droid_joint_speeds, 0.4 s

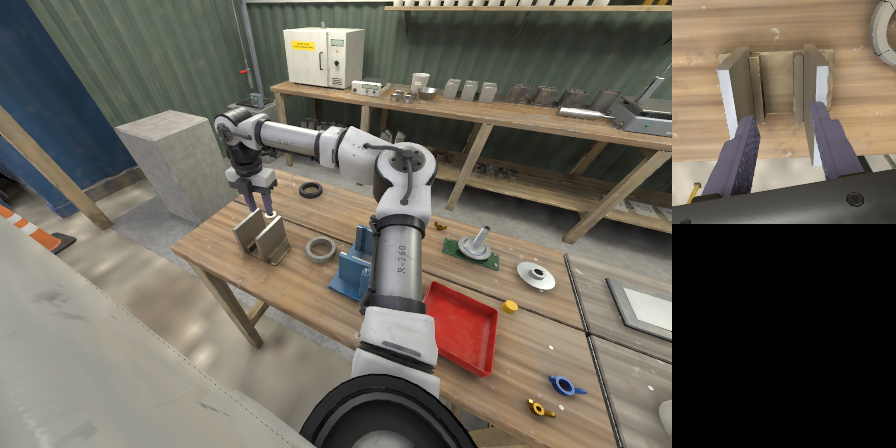R joints -9 109 -90 86 -71 92 83, 570 450 156, -1 -1 -100, 21 -98 1, 40. Torso joints 615. Base. Camera 243 38 561, 64 34 -69, 47 -88 0

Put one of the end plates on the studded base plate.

[-0.32, -0.02, -0.13, -0.41, -0.01, 0.02, 0.29, 0.64, 0.000, 0.000, 0.000, 0.000]
